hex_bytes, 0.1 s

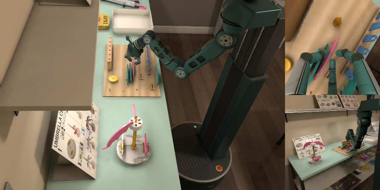R 27 1106 1355, -2 95 30, 100 0 6, 21, tips 0 -19 152, 16 9 152, -16 10 152. Base. Camera 1183, 5 72 69, 100 -7 0

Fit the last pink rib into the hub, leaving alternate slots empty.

7F7800851800800800DA8800800800800800800800800800800800800
